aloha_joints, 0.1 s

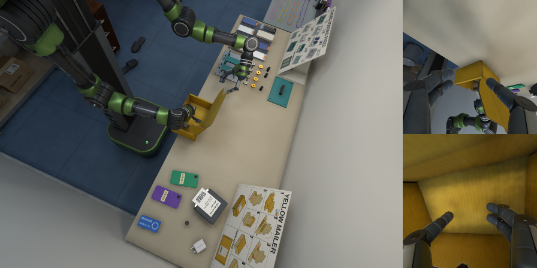R joints -8 3 87 52 -77 97, 506 -48 881, 7 23 -97, -11 -97 -23, 60, tips 0 -39 146, 12 38 146, -12 38 146. L joints 11 35 54 54 -89 139, 621 178 984, -41 -46 -79, 73 -69 2, 59, tips 0 39 145, 12 -38 147, -12 -38 147. Torso joints 748. Base. Camera 680 -490 1887, -7 36 -93, 92 39 8
[0.185, 0.607, 0.949, 0.938, -1.553, 2.423, 0.47, 0.000, 0.039, 0.145, 0.012, -0.038, 0.147, -0.012, -0.038, 0.147, -0.137, 0.058, 1.521, 0.911, -1.340, 1.695, 0.47, 0.000, -0.039, 0.146, 0.012, 0.038, 0.146, -0.012, 0.038, 0.146, 0.748, 0.000, 0.000, 0.000]

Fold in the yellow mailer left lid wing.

[0.184, 0.604, 0.953, 0.935, -1.549, 2.419, 0.47, 0.000, 0.039, 0.145, 0.012, -0.037, 0.147, -0.012, -0.038, 0.147, -0.137, 0.063, 1.479, 0.919, -1.317, 1.664, 0.48, 0.000, -0.040, 0.146, 0.012, 0.038, 0.146, -0.012, 0.038, 0.146, 0.748, 0.000, 0.000, 0.000]
